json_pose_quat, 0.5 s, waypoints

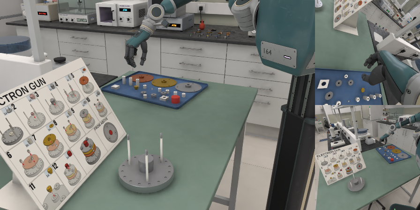R 332 -521 161, 1 0 -100, 99 13 1, 25, tips 15 27 124, 24 67 126, 6 67 125, -10 40 66, -22 39 60. Base. Camera 805 635 523, -40 -82 -41, -90 44 -1
{"arm": {"position": [0.332, -0.521, 0.161], "rotation": [0.001, 0.658, 0.753, 0.004], "gripper": 0.025, "thumb": [0.015, 0.027, 0.124], "index": [0.024, 0.067, 0.126], "middle": [0.006, 0.067, 0.125], "ring": [-0.010, 0.040, 0.066], "little": [-0.022, 0.039, 0.060]}, "base": [0.000, 0.000, 0.000]}

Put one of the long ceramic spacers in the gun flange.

{"arm": {"position": [0.290, -0.629, 0.125], "rotation": [0.003, 0.693, 0.721, -0.001], "thumb": [0.015, 0.026, 0.124], "index": [0.024, 0.067, 0.125], "little": [-0.021, 0.039, 0.059]}}
